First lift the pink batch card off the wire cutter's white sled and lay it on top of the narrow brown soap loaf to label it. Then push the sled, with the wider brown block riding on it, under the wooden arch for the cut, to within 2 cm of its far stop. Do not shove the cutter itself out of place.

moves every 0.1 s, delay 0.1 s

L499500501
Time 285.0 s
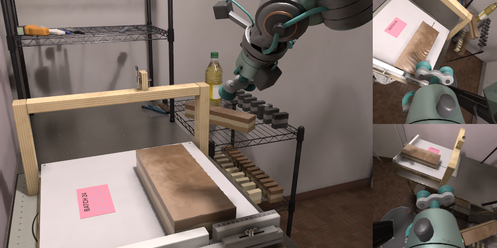C521 R569540520433559455429468563040e663489592 L519544405479576562583481552040e579470410

R500500501 L497502501498501501500
R500500500 L494504501496503502500e498501503
L489506503493506503500e497501504
L485509504491508504500e492502510
L481512505489510506500
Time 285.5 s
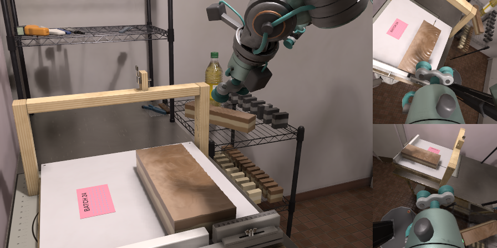C521 R569540520433559455429468563040e663489592 L515546406480580557587488548040e578470411

L479513506487511507500
L479513506486511506500
L479513506487511506500
L479513505487511507500
L479513504487510507500
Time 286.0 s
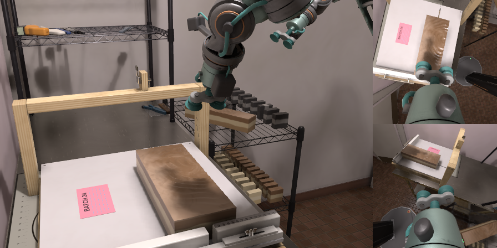C521 R569540520433559455429468563040e663488592 L504553410480589541595508529040e569474423

L479513506487511507500
L479512506487511507500
R500500501 L479512505486511506500
L479513505486511506500
L479514505487511507500e487518528
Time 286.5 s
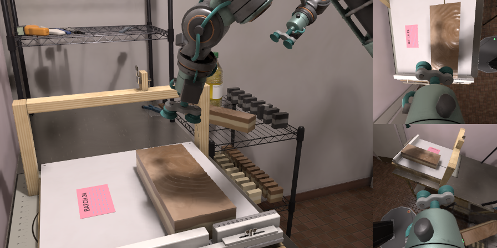C521 R569540520433559455429468563040e663488592 L492560413476594522597524504040e561481437

L478514506488512507500e487519526
L478515506488512505500
L479517505488513504500
L479518505489514504500
L478519506489515504500
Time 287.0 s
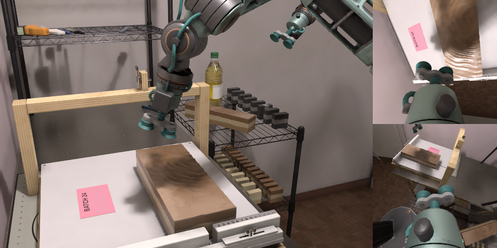C521 R569540520433559455429468563040e663488592 L480569416469595507591531475040e554491449

L479520505490515502500
L479521505491515501500
L479523505491515500500
L479524505492516499500
L480524505493517498500
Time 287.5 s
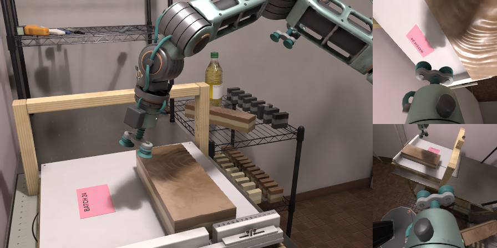C521 R569540520433559455429468563040e663488592 L468580420468595499579526444040e546504453

L481524504493517498500e484528496
L481525504494516497500
L481526505494516496500
L482525505494517496500
L482526505494517496500
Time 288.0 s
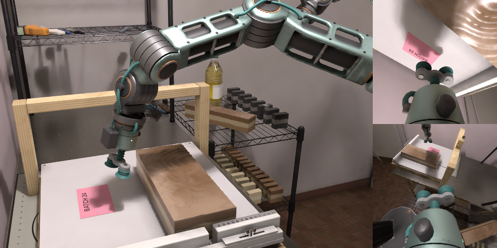C521 R569540520433559455429468563040e663489592 L457594422474596496558513420040e537518449

L482524504494516496500
L484522504495514497500
L487517503496511498500
L492511502497508498500
L496506501499505499500
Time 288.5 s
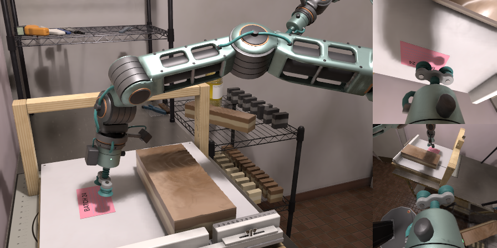C521 R569540520433559455429468563040e663489592 L449606425478597493536501407040e531533440

L498503501
hold
L500500500500500500500
hold
hold
L498506502501500497460
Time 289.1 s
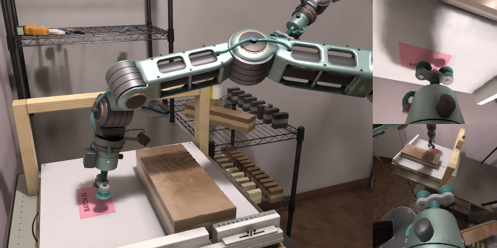C521 R569540520433559455429468563040e663489592 L448607425479597493533500406040e530536437

L495513504501501495500
L492517503502501494500
L492517502502500494500
L496514499502499497500
L500513501
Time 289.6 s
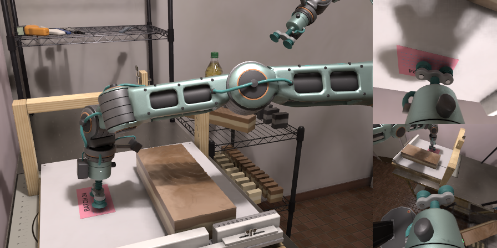C521 R569540520433560455429468563040e663489592 L445614426488599495533499406000e528549423

L500511502500500500500
L500511501
L500512500
hold
hold
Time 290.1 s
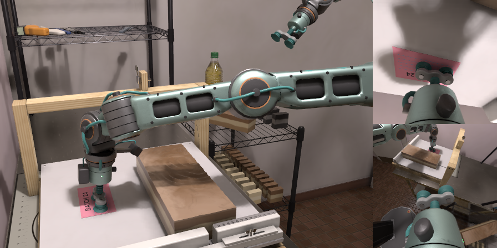C521 R570540520433559455429467563040e663488592 L446617426489599497533500406000e528553422

L499510499
L499503499
L498495500
L499486500499501502500e500488502
L502477500500501503500e500484500
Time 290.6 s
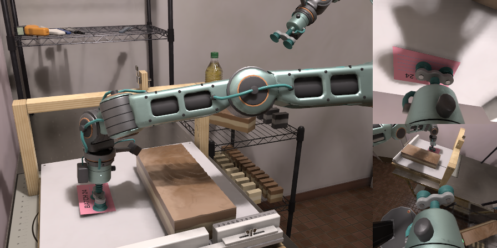C521 R569541520433560455429468563040e663489592 L445615426488599496533500405000e528551422

L506471499500501505500e499483500
L509470499500502506500e501489494
L509477500500501504500e501496489
L507488499e501500488
L504494499500501502500e501496493
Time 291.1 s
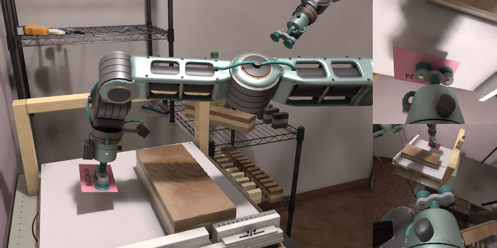C521 R570540520433559455429468563040e663488592 L448602426480598496530502405000e528545420

L502493500500501503500e501489501
L504492501e500485508
L504493501e500488506
Le500496502
Le500500501
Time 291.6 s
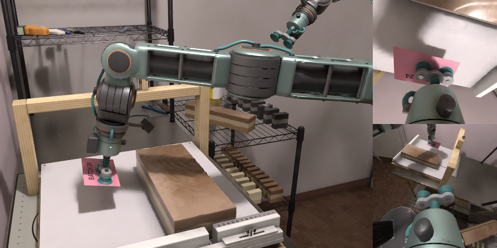C521 R570541521433559455429468563040e663488592 L450599427478597496529503404000e528541420

Le500500500
Le500500500
Le500500500
Le500500500
Le500499500
